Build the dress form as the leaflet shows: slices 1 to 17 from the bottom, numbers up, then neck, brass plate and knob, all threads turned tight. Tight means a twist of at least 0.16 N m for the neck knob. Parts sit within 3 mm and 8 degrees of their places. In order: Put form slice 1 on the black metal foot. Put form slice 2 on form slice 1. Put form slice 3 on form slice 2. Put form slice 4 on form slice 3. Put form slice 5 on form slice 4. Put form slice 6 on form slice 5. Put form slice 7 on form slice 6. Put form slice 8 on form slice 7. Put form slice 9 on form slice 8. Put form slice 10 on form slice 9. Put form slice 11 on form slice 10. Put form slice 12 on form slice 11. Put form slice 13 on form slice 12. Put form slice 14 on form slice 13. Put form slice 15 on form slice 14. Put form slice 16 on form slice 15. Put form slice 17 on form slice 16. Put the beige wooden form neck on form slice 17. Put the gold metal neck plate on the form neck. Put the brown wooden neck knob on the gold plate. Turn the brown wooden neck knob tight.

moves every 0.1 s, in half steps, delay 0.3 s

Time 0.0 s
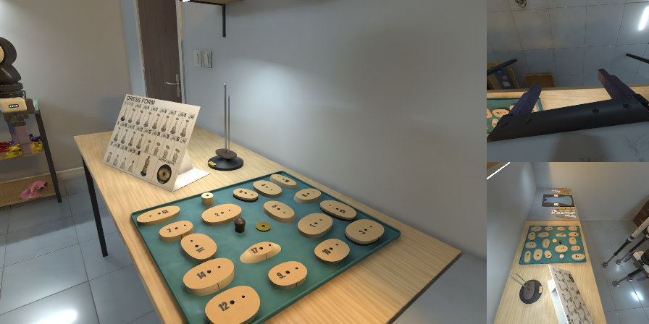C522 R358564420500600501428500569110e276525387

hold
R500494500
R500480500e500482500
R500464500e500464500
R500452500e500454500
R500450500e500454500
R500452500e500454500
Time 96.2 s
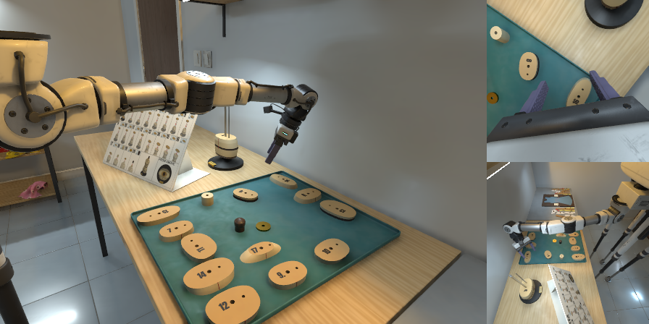C522 R528590471463593503504499600081e475529420

R579528451508450471500
R565524460511458477500
R554520466509466481500
R539516477507476486500
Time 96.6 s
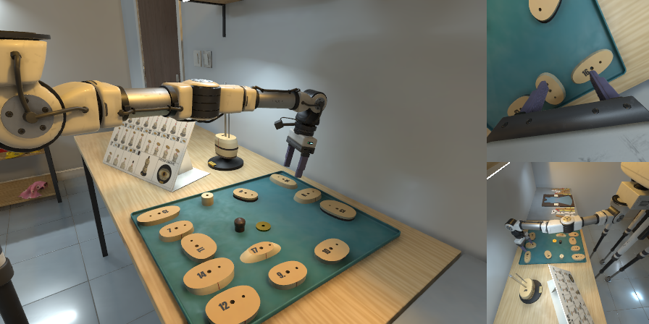C522 R547597459486599496464499593081e474531420

R523510486505484492500
R512504493504490496500
R506502498
hold
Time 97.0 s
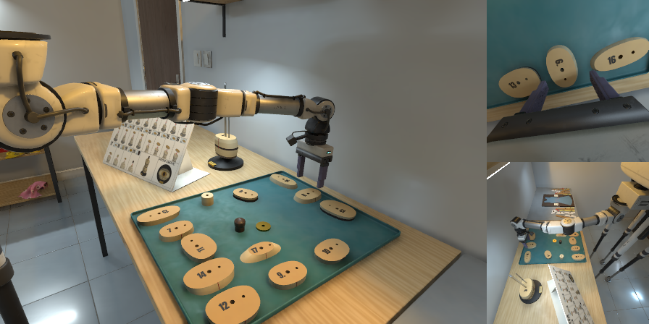C522 R557601453499600500443499582081e473533421

hold
hold
R496506498
R494514496
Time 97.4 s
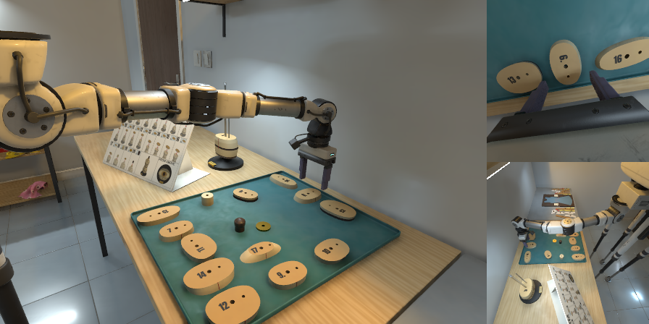C522 R558601452500600501441499581081e473533421

R492526495
R489534491
R487538491e485512509
R489538493
R494530496
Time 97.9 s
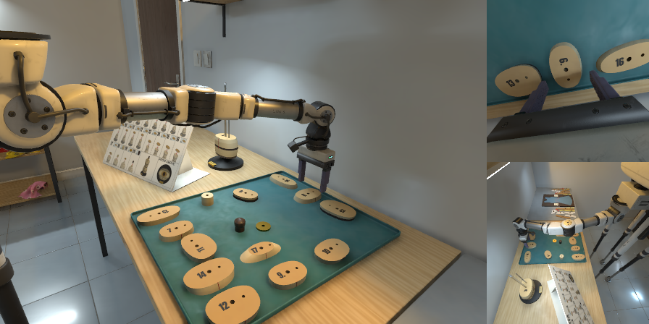C522 R557605451500600501441499581081e471536423

R498520498
R500508500500498500500
hold
hold
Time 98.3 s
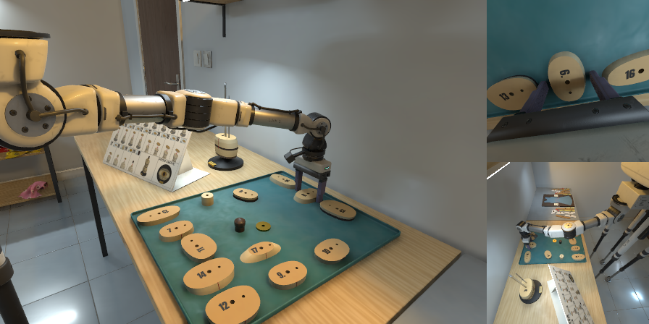C522 R555612450500600501441499581081e470539423

R500502500500500500482
hold
hold
hold
hold
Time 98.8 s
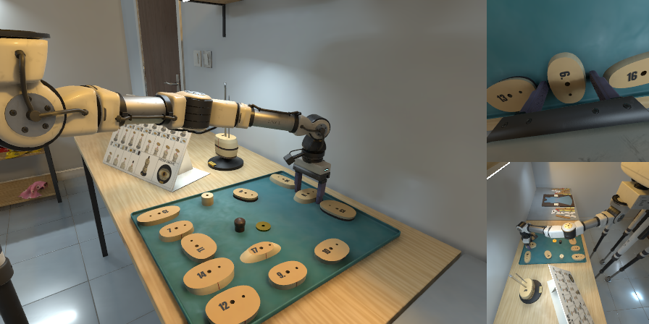C522 R555612450500600501440500580080e469539423

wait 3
R500490500
R498476500500502500500
R492454497500506500500
R484438493500514500500
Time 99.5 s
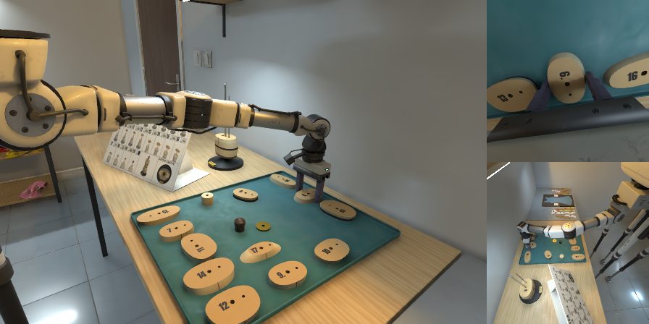C522 R555612450500600501440499580066e469538423

R465436486500528500500e452464535
R446446477498542500500e433462543
R430460471498556502500
R420472465498564502500
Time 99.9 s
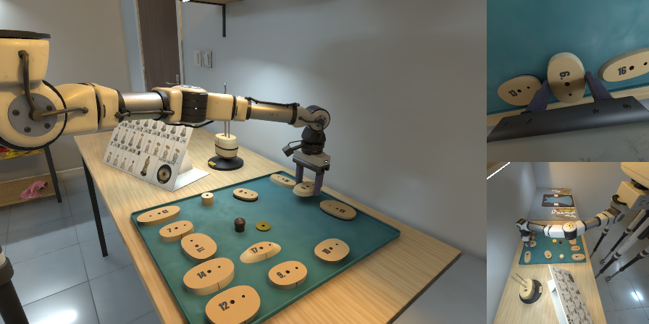C522 R552602449501600501447499585066e462532429

R415480463498570500500e408486534
R413488462498572500500e412484528
R411496462500570500500
R413506462500570502500
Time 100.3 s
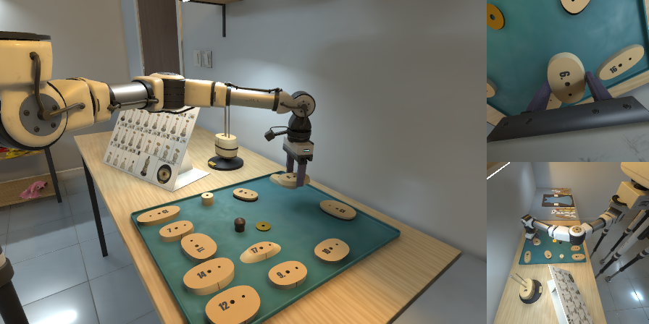C522 R537594442501600501487499599066e444528437

R413514464498570502500
R418520465498568502500e426504507
R426526469498560500500e434502504
R438530472498550500500
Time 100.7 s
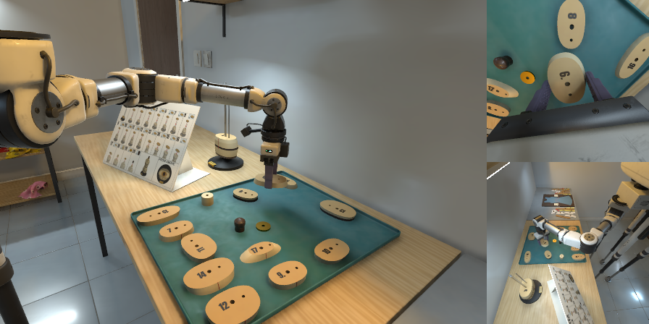C522 R518594434501600501538498592066e426527441

R455536479500538500500
R469540486500526500500
R479548491500516502500
R488548495500510502500
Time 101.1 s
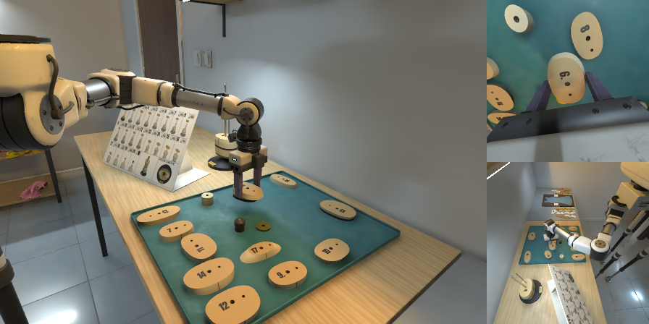C522 R503600428501600501573499569066e413529441

R494540496500506500500
R498530500500502498513e500510498
R498516500
R500506500
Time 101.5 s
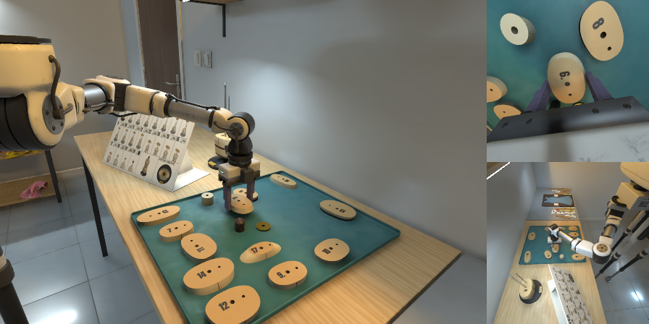C522 R499610426500600501580500560066e412534441

hold
hold
hold
hold
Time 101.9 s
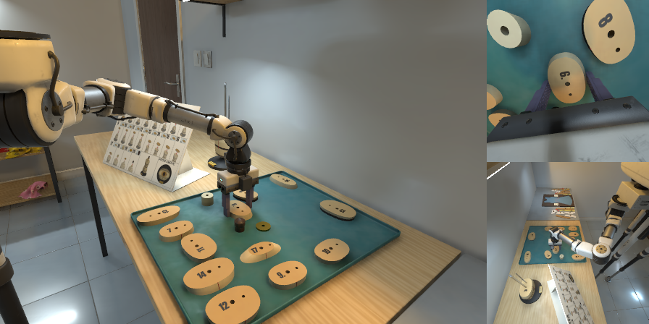C522 R499613426500600501581499559079e412534441

hold
R500498502511500507500
R498494504521500517500
R496494506538500530500
R492496507555500540500
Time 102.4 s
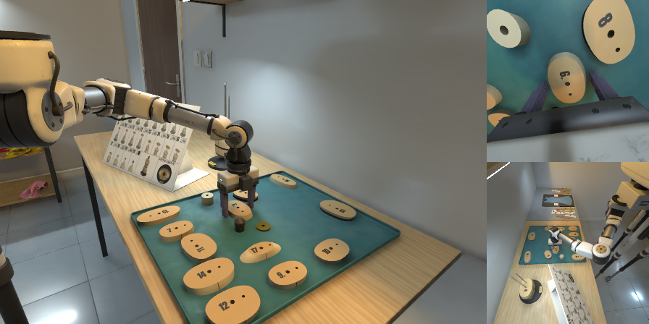C522 R499613427499600503580499560079e413533441

R494496506565500548500
R498494504567500548500e662478459
R500494502555500540500e647474448
R502494500540500529500
